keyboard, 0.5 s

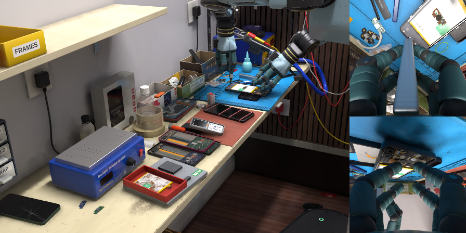R 276 602 1544, -71 70 5, -8 0 -100, 14, tips 18 -15 131, 19 15 131, -19 15 131, -19 -14 131. L 161 565 1621, -1 100 3, 24 4 -97, 7, tips 19 12 131, 19 -11 131, -19 -5 130, -19 6 130. Base. Camera 645, -2 42 91, 100 5 0

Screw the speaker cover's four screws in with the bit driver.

R> z5 L> d17 s11 q63 x7
